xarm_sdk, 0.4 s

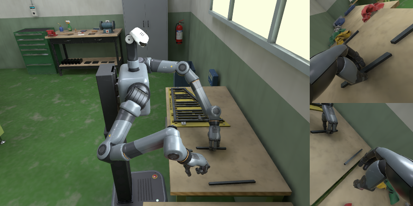R 300 -518 177, 5 1 -100, 98 18 5, 41, tips 17 18 124, 26 76 125, 6 76 125, -13 41 66. L 492 -207 18, -1 -6 -100, 15 99 -6, 19, tips 17 -29 124, 25 -64 125, 6 -65 124, -13 -40 67. Base. Camera 89 -1129 909, 6 86 -51, 100 -9 -4
right.set_servo_cartesian([299.5, -517.9, 176.8, 176.9, -0.3, 100.4])
right.set_gripper_position(365)
right.move_thumb(16.6, 17.9, 123.8)
right.move_index(26.2, 75.7, 124.6)
right.move_middle(5.6, 75.6, 124.9)
right.move_ring(-13.1, 40.6, 66.2)
left.set_servo_cartesian([491.8, -207.4, 17.7, -176.4, 0.0, 171.2])
left.set_gripper_position(166)
left.move_thumb(17.1, -29.1, 123.6)
left.move_index(25.1, -64.2, 124.6)
left.move_middle(5.6, -64.6, 124.1)
left.move_ring(-13.1, -40.5, 66.8)
base.move(0.0, 0.0, 0.0)

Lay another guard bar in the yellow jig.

right.set_servo_cartesian([300.1, -518.4, 176.4, 177.0, -0.3, 100.4])
right.set_gripper_position(368)
right.move_thumb(16.5, 17.4, 123.0)
right.move_index(25.8, 76.4, 124.6)
right.move_ring(-13.3, 40.6, 66.3)
left.set_servo_cartesian([492.1, -206.8, 14.5, -176.4, 0.0, 171.2])
left.set_gripper_position(95)
left.move_thumb(17.0, -34.1, 123.6)
left.move_index(25.1, -59.2, 124.5)
left.move_middle(5.6, -60.6, 124.1)
left.move_ring(-13.3, -40.7, 66.1)
base.move(-0.1, 0.0, 0.0)
